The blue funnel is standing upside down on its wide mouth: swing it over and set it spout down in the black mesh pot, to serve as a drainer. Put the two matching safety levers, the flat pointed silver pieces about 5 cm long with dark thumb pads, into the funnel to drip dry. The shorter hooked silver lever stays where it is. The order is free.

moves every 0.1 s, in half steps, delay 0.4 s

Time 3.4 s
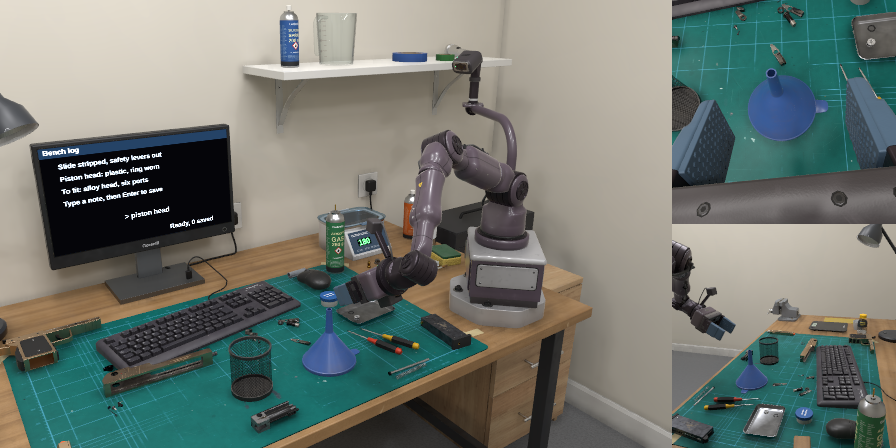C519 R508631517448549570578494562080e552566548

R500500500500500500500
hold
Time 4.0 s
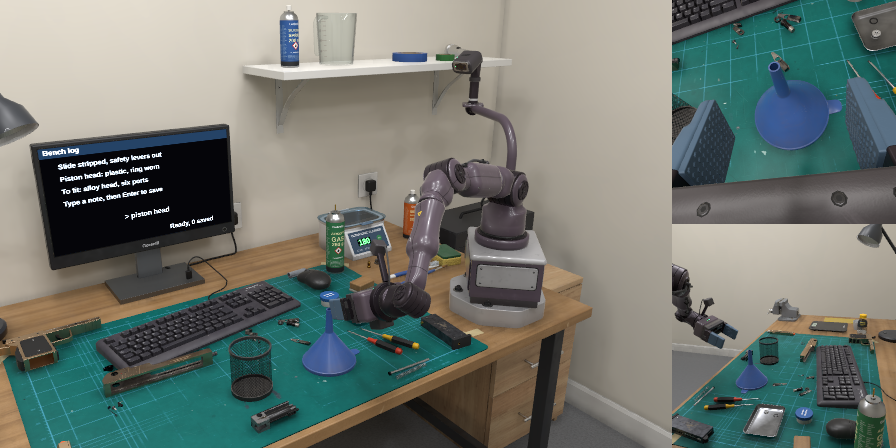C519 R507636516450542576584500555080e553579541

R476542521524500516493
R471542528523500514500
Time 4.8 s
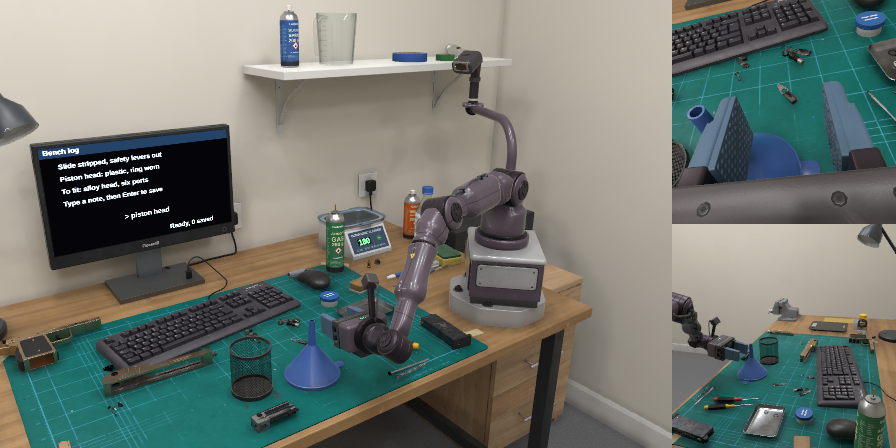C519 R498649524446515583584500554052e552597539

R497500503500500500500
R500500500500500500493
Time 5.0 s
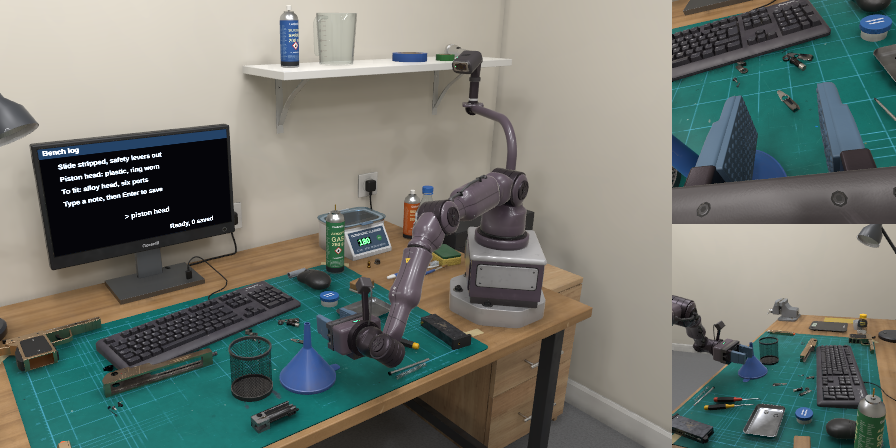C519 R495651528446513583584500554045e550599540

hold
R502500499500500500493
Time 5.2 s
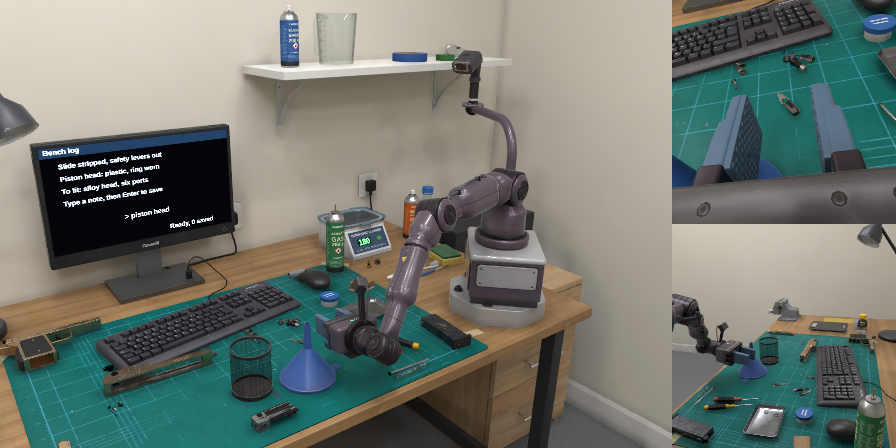C519 R494652530446514583584500555038e549598541

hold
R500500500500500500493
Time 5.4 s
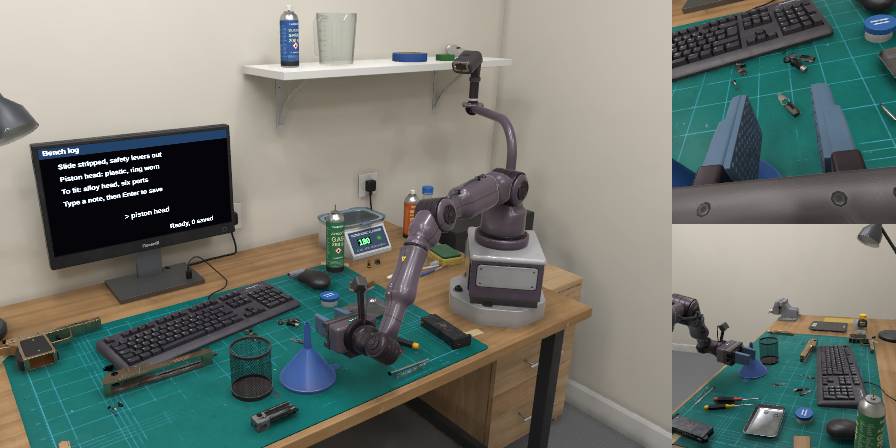C519 R494652530446514583584500555031e549598541

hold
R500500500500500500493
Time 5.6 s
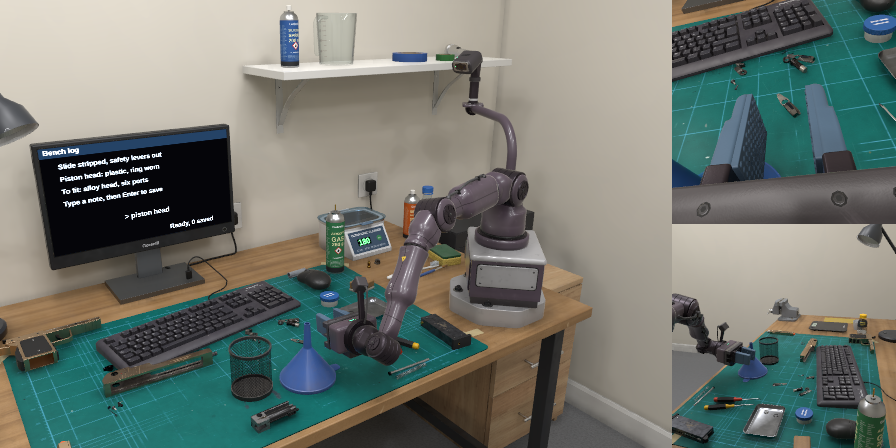C519 R494652530446514583584500555024e549598541

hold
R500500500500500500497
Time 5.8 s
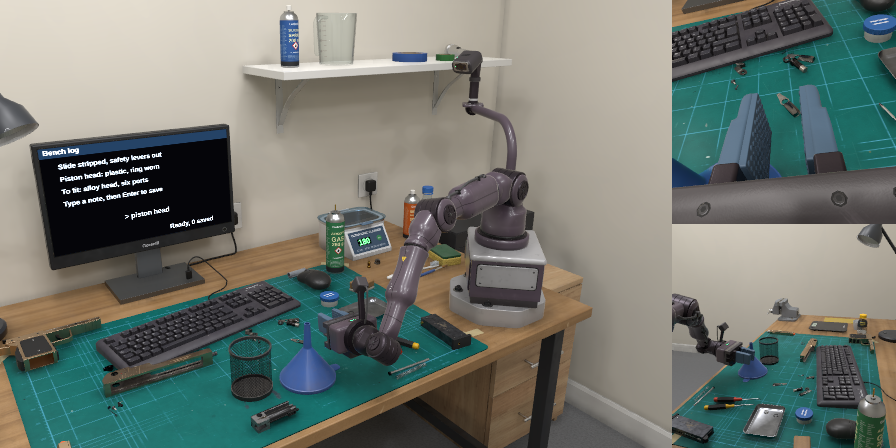C519 R494652530446514583584500555017e549598541

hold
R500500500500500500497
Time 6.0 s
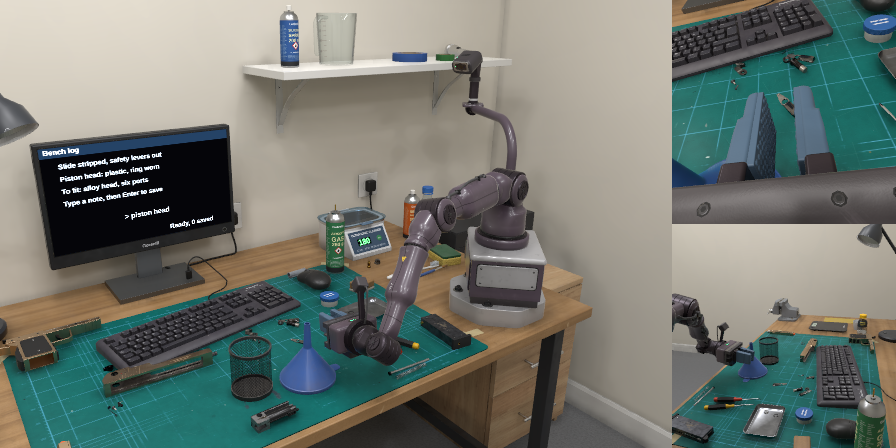C519 R494652530446514583584500555010e549598541

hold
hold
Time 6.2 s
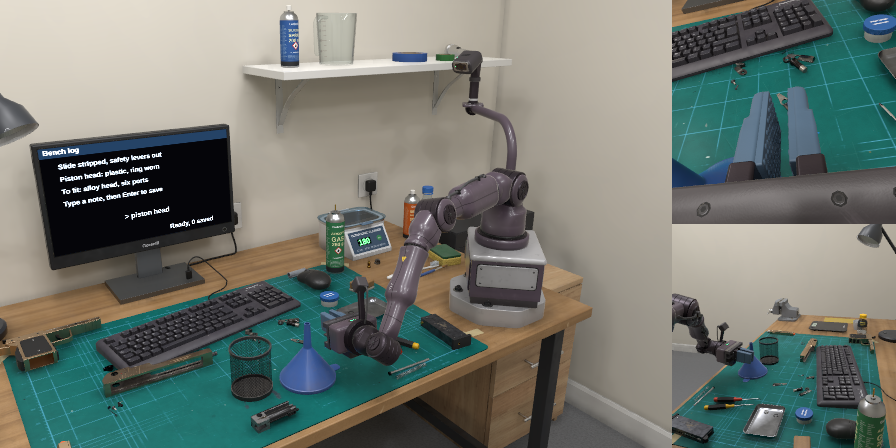C519 R494652530446514583584500555004e549598541

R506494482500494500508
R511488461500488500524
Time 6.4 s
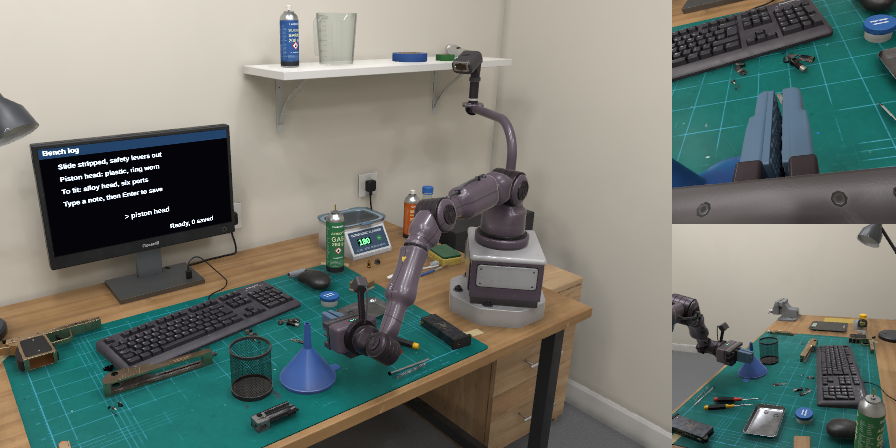C519 R494652530446514583584500555000e549598541

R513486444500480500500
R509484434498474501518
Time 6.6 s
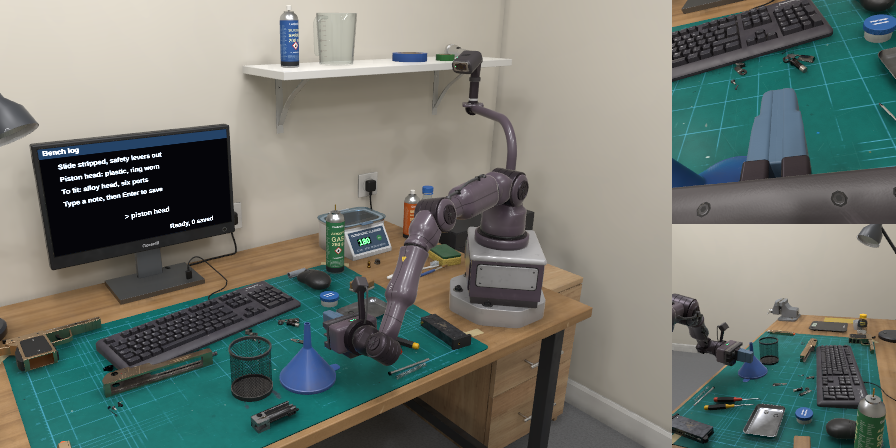C519 R494652530446514583584500555000e549598541

R500486429500470500500e515504487
R491488431500472500513e506514495
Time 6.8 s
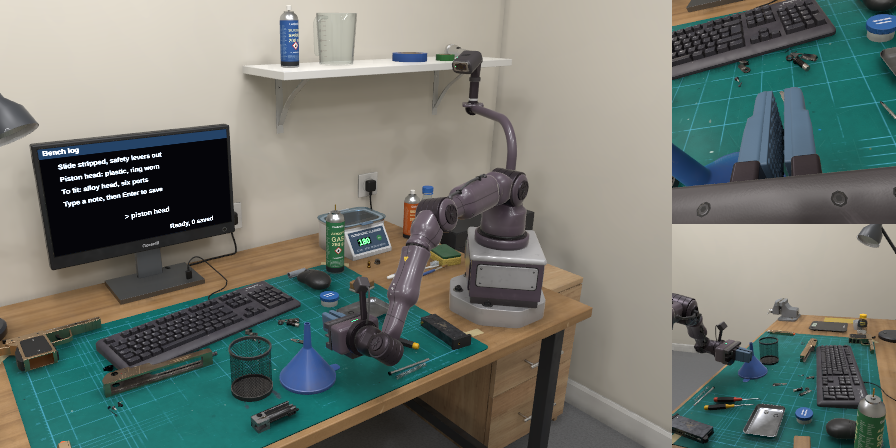C519 R495651527443514581582500557015e550598540

R484492448500478500500e506520495
R480496467500486500500e505522496
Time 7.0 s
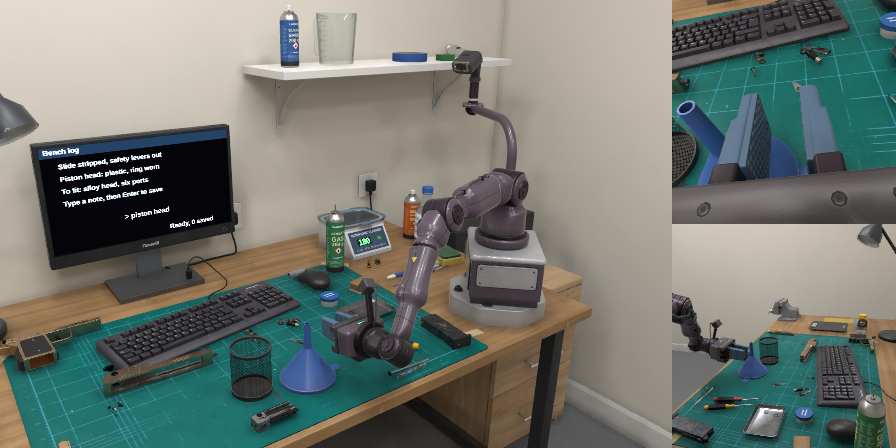C519 R496650521437514576577500564033e552597538

R486500483e500516500
hold
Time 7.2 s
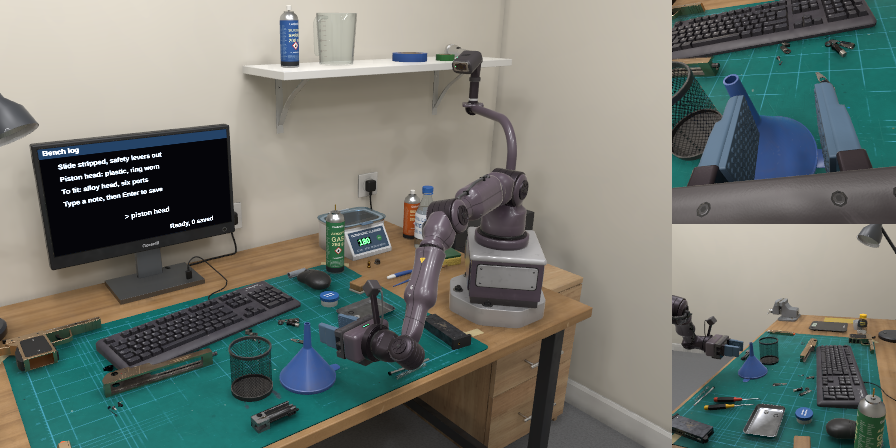C519 R496648513428514568569500572051e554598536

hold
hold
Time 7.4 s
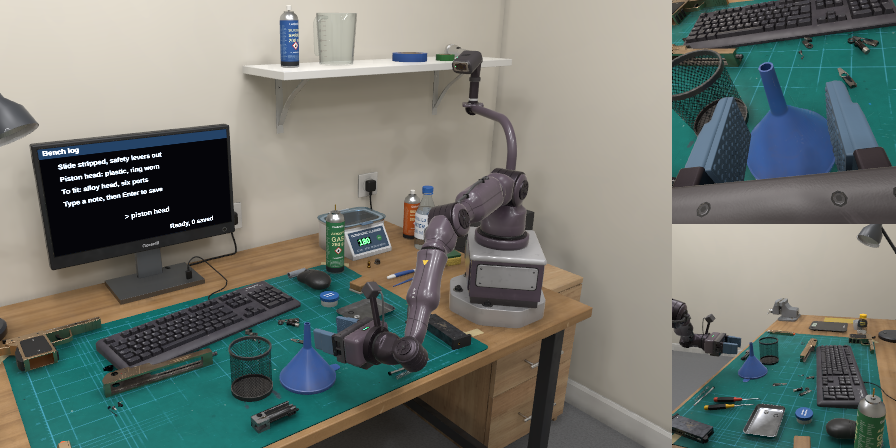C519 R494647508424514563564500577055e555600536

R485510513500500500493
R468522525
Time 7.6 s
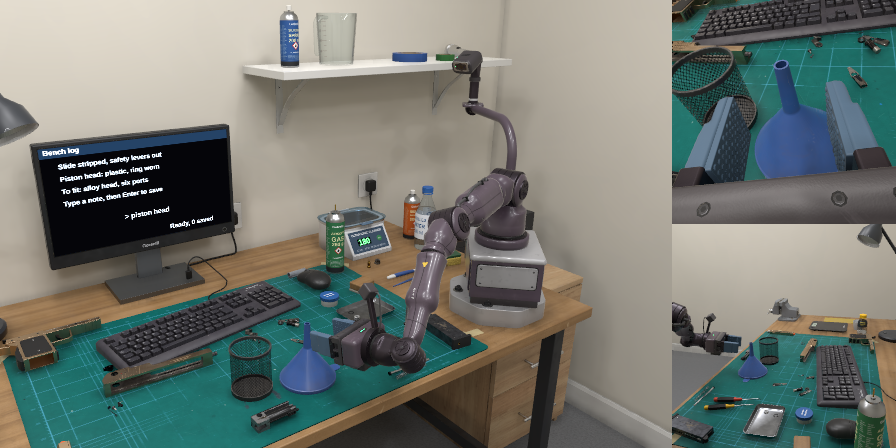C519 R493647506423514562563500578055e555602536

R464522529500500500493
R467516526
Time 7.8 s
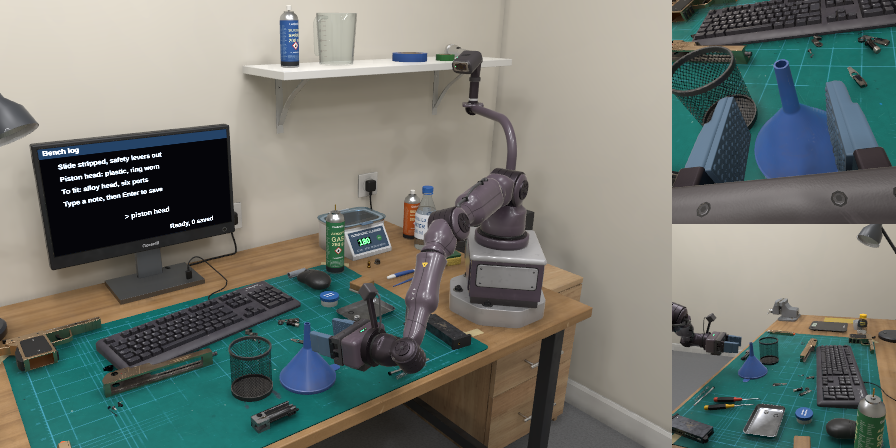C519 R493647506423514562563500578055e555602536

R474510519500500500493
R482506516
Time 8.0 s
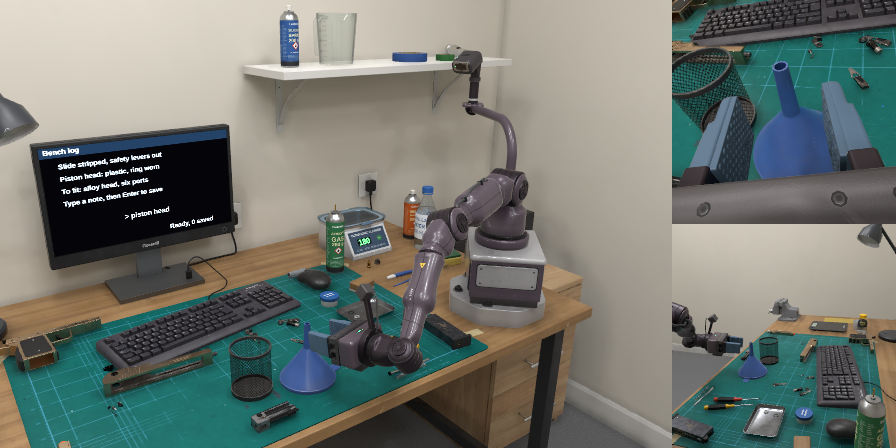C519 R490649508423514562563500578048e555602536

R489502509
hold
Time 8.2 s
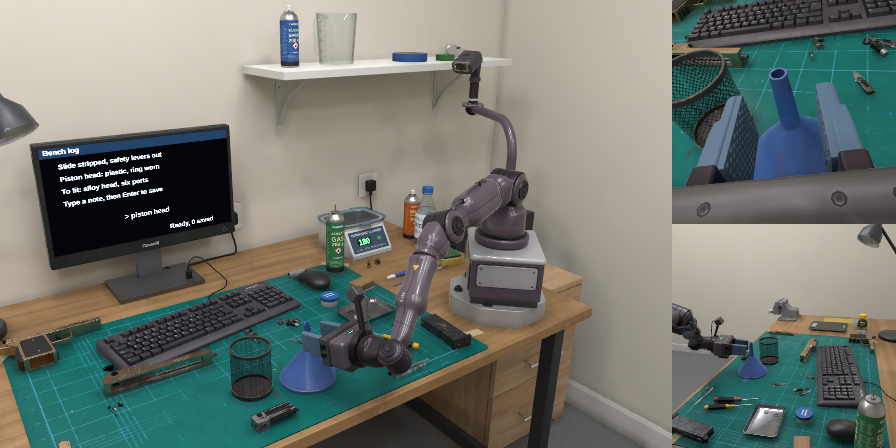C519 R486651511423514562563500578043e553604538

hold
R502500499500500500493
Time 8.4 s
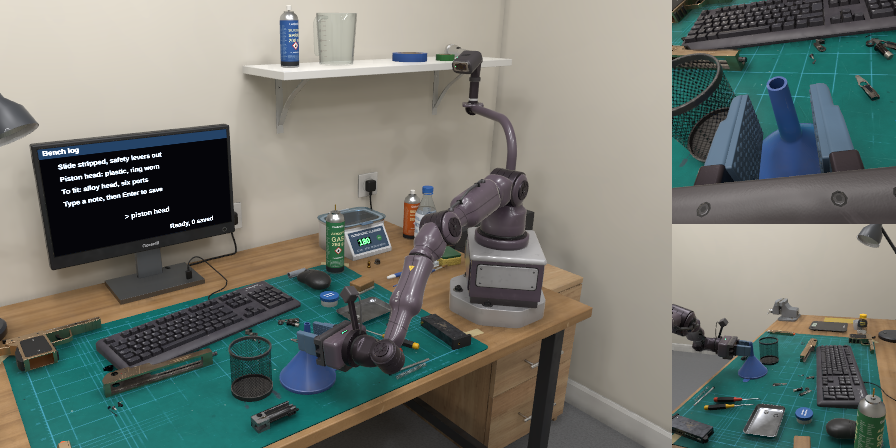C519 R484652513423514562563500578036e552605539

hold
R500500500500500500493
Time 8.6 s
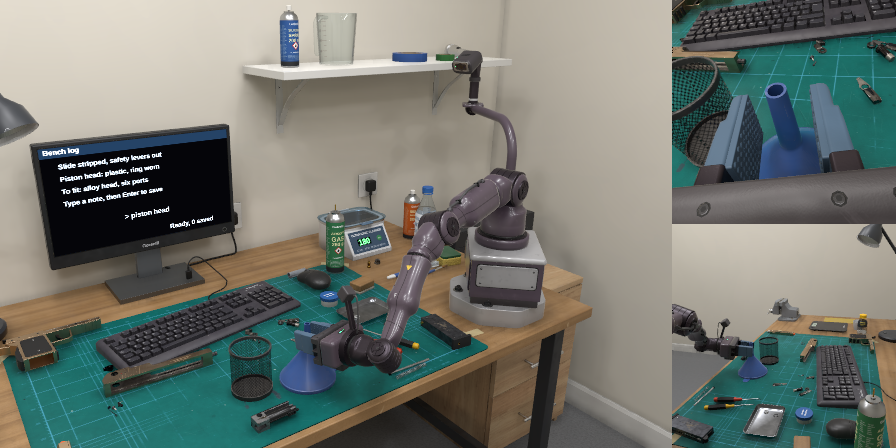C519 R483652514423514562563500578036e551605540

hold
R500500500500500500493
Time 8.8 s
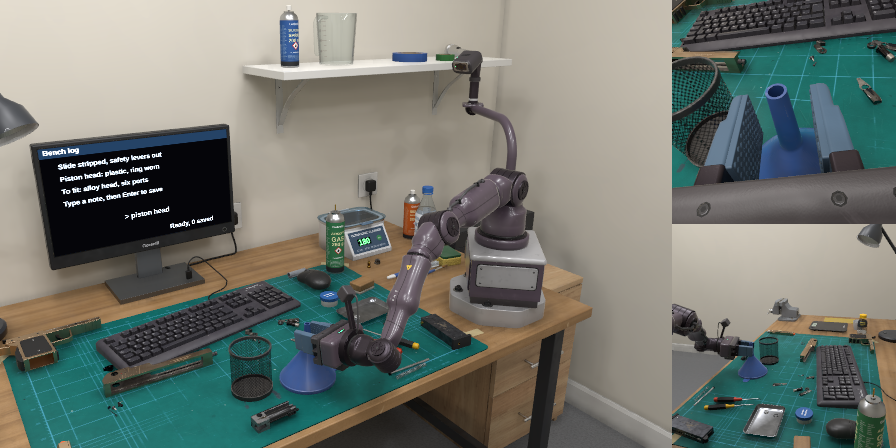C519 R483652514423514562563500578029e551605540

hold
R500500500500500500493
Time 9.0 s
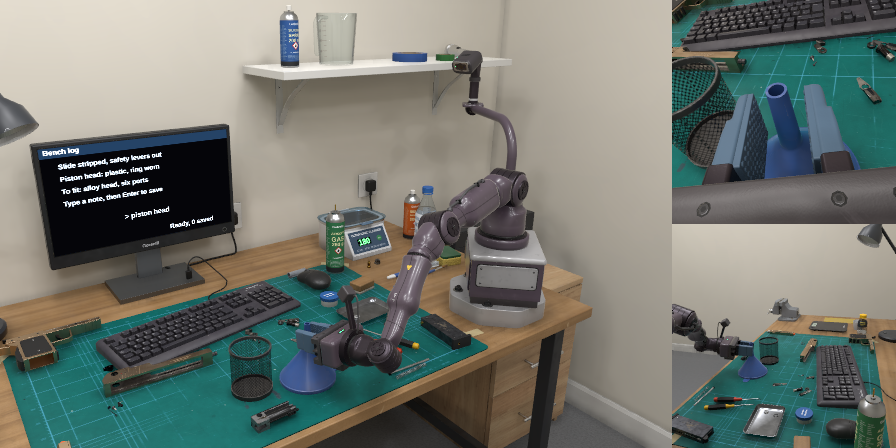C519 R483652514423514562563500578022e551605539

hold
hold
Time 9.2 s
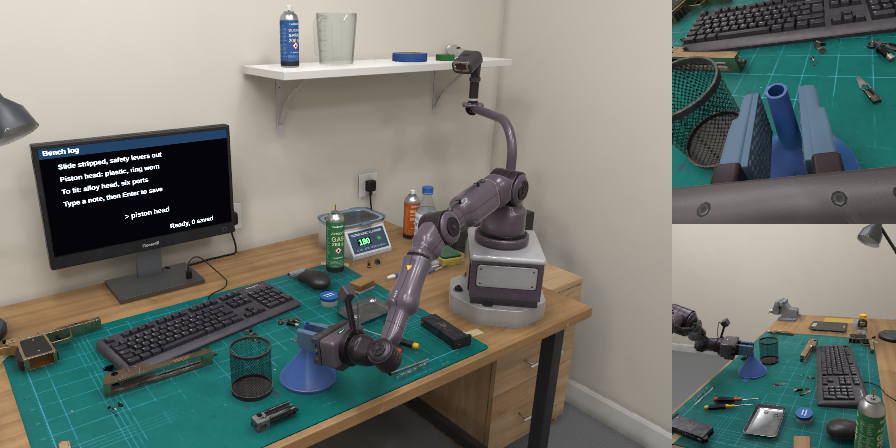C519 R483652514423514562563500578017e551605540

hold
R498478501496500498500
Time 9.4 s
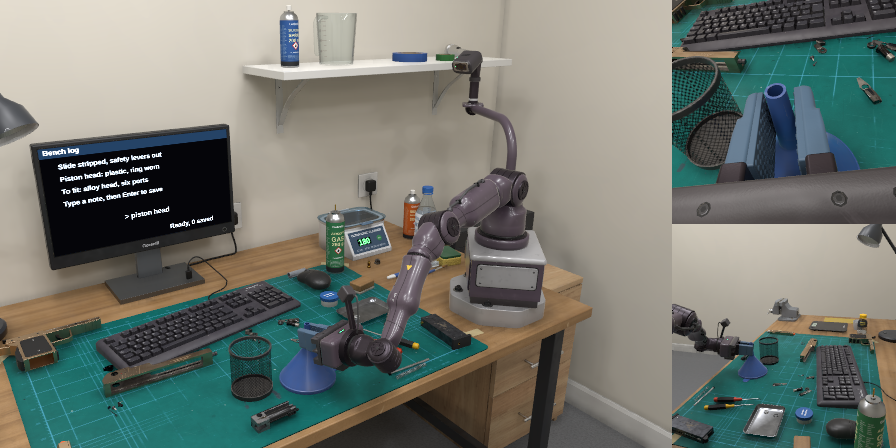C519 R483652514423514562563500578017e551605539

R498458504491502492500
R492460512476506481500
R489474518460510471500
R487486519453510467500
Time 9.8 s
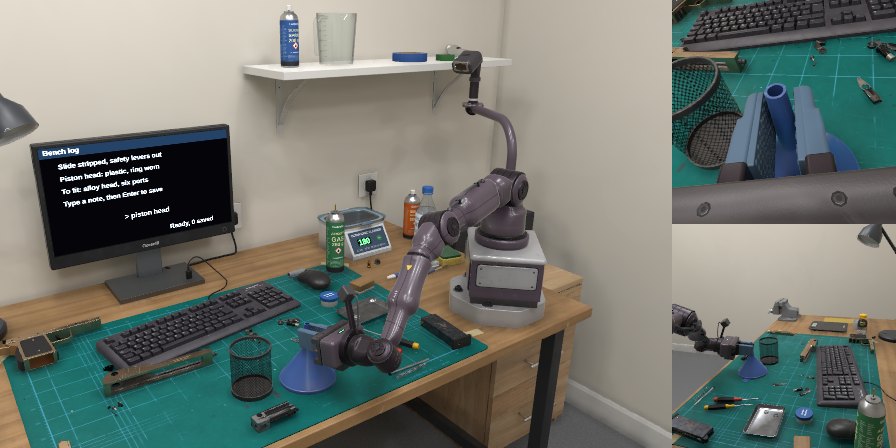C519 R483652514423514562563500578017e551605540

R489496520452510465500
R490504519452512465500e460460566
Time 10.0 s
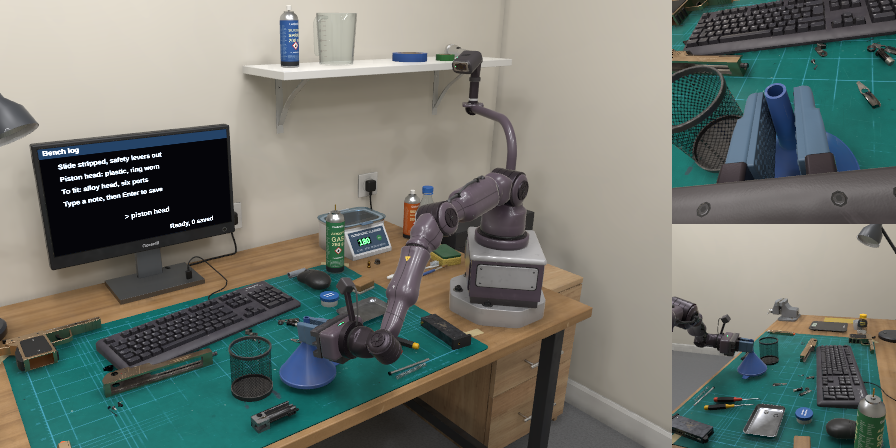C519 R483647514424518562563501578017e549599541

R492508518452512465500
R493512517453510464500
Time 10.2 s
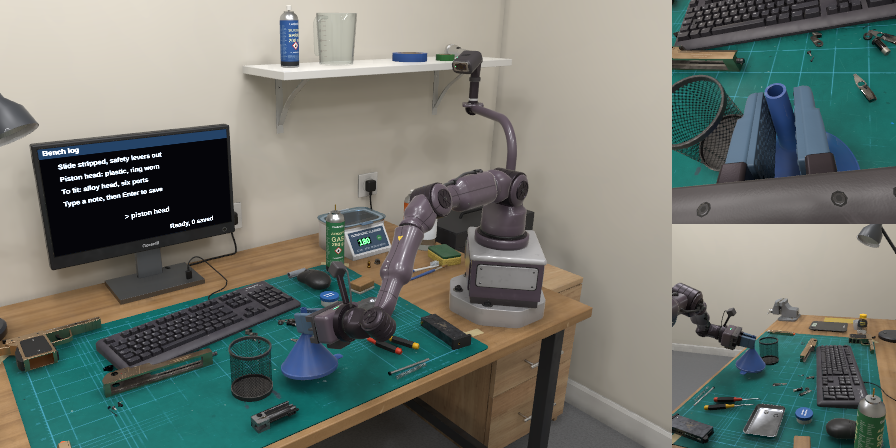C519 R482645516429535561566506575017e546590545

R493516514452510465500
R496524511452512465500
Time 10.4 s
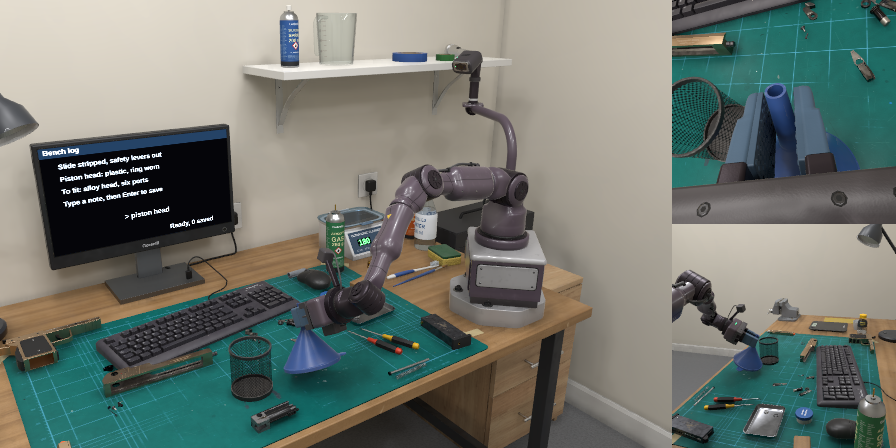C519 R480644518437554555570510571017e542583551

R498526510453510467500
R499530508453510467500
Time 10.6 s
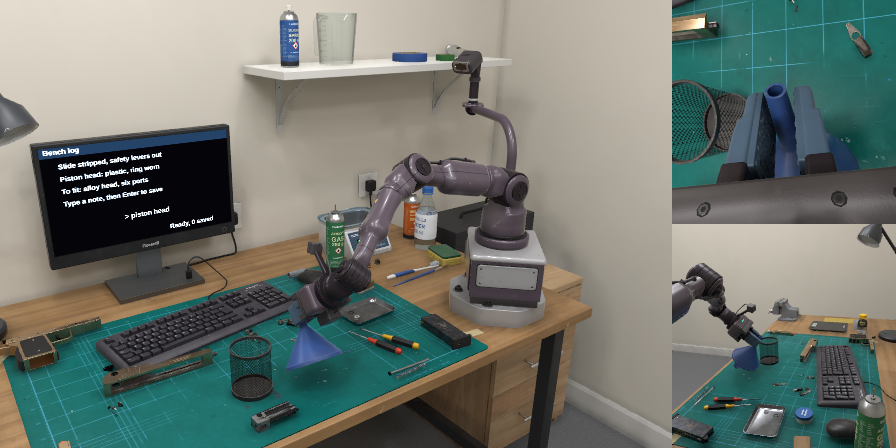C519 R479645520447572546575513565017e537580559

R501532507453510464500
R504536505453510464500
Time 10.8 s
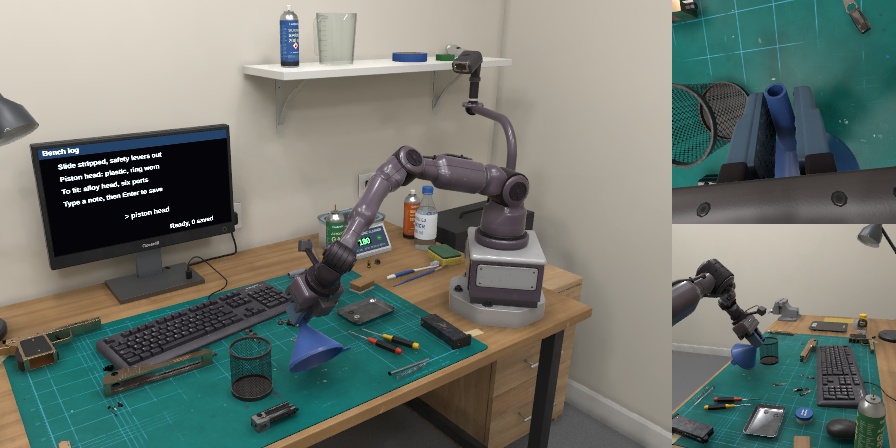C519 R479647522460585533579514560017e534578566

R504540502452512465500
R506546498452512465500e483572557
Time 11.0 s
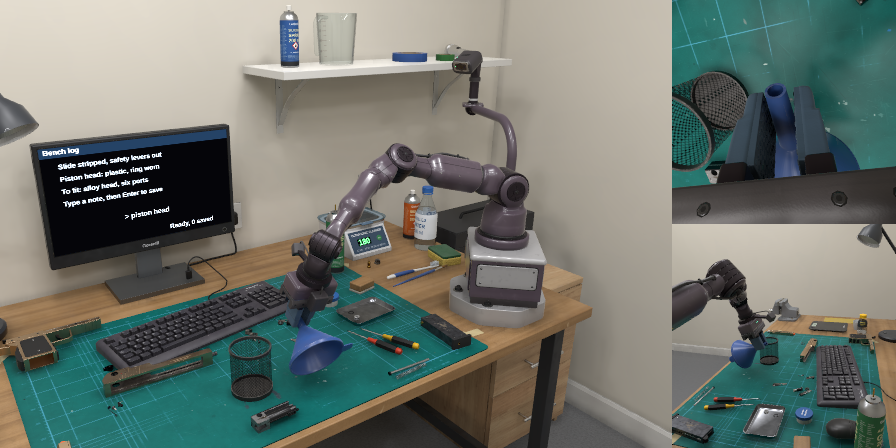C519 R479649523472594518583514554017e531579574

R507550496454510468500e489582549
R506552498462508474500
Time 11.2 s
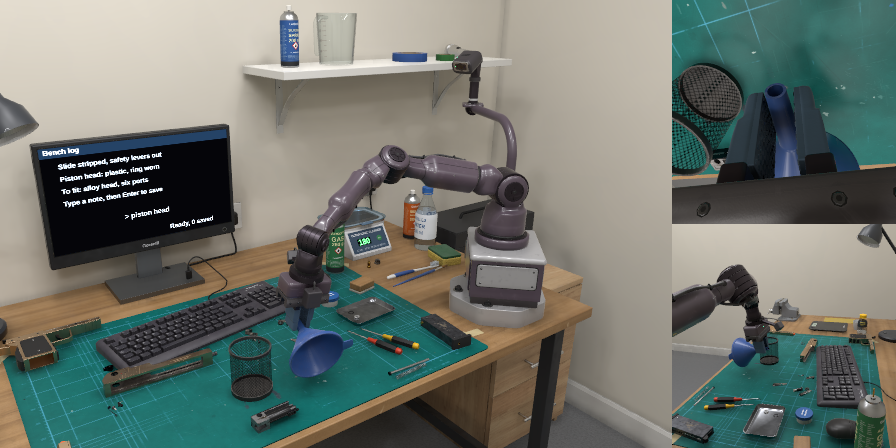C519 R479653524486599501587512548017e528582581

R506548498473506481500
R504544499487502490500
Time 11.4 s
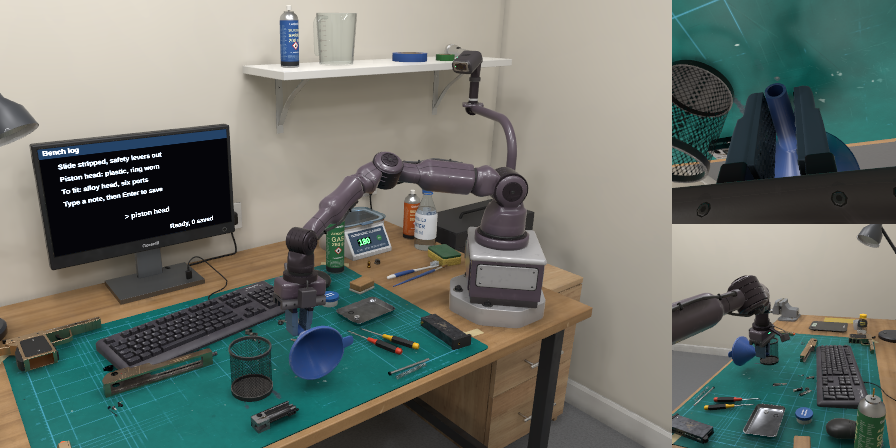C519 R479657524499599483590508542017e526588587

R502538499
R500522500500500500500
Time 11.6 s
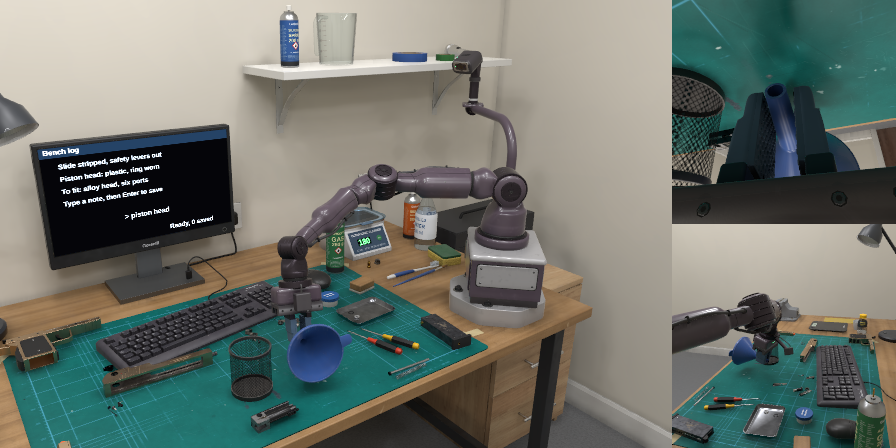C519 R480663523510593466593504537017e525597593

hold
hold
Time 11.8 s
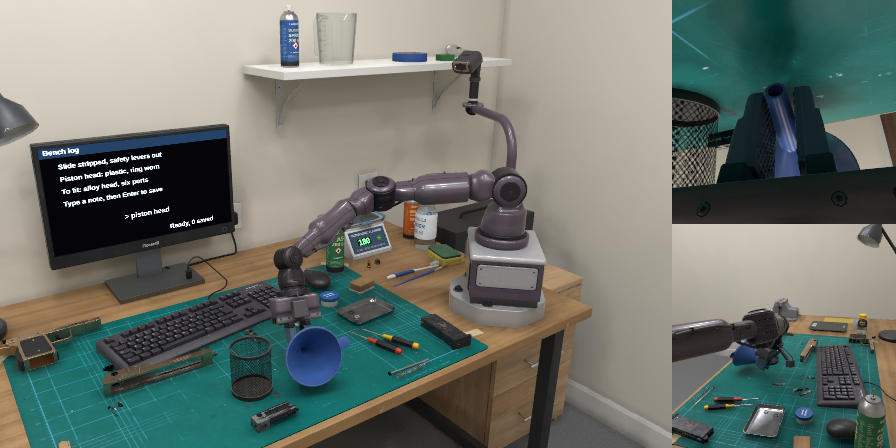C519 R481668523516588455594501535017e525604595

R500500500
R500500500502500499515
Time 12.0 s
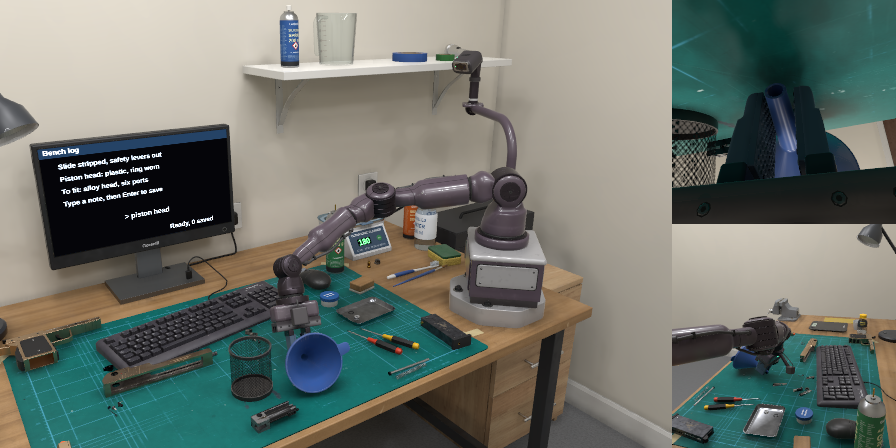C519 R481672523517587454594501535017e525607594

hold
hold
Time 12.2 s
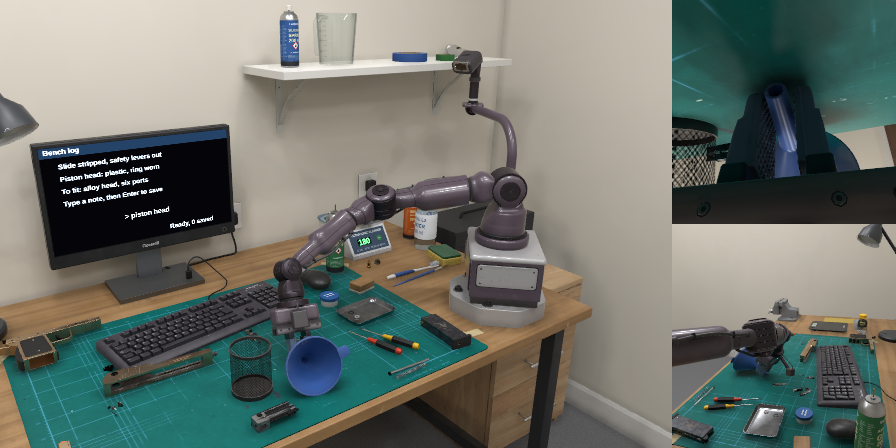C519 R481673523517587454594501535017e525608594

hold
hold
hold
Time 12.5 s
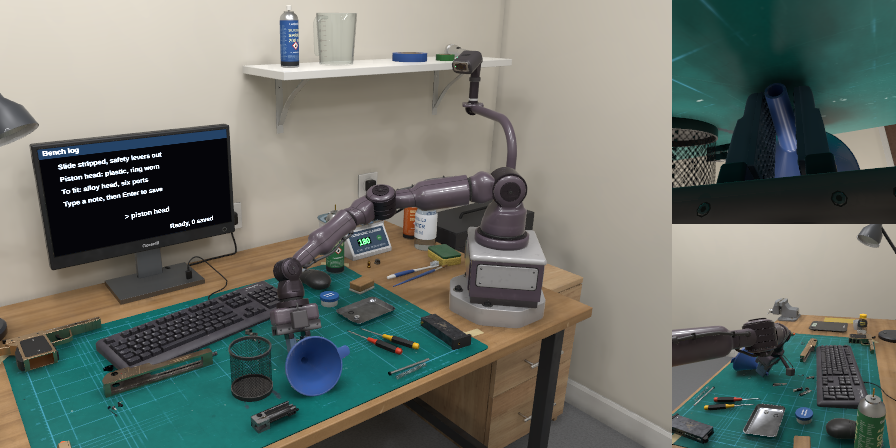C519 R481673523517587454594500535017e525608594

R500498500
R498484504
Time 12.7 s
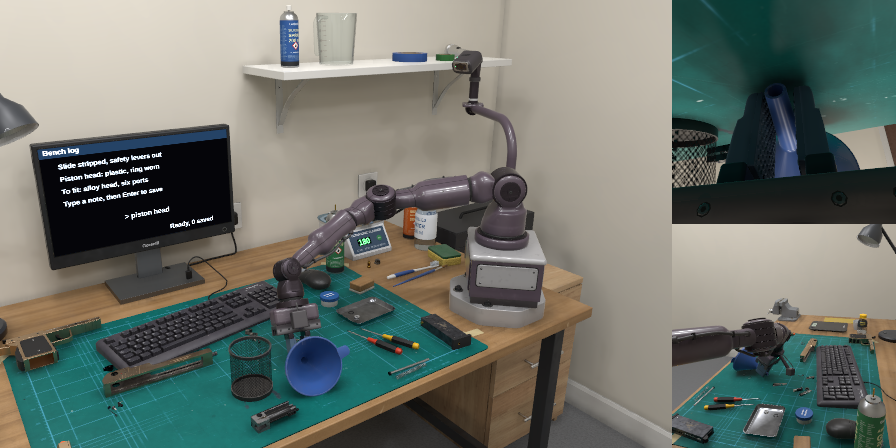C519 R481673523517587454594500535017e525608593

R496466511500500500503
R499444511500502503500
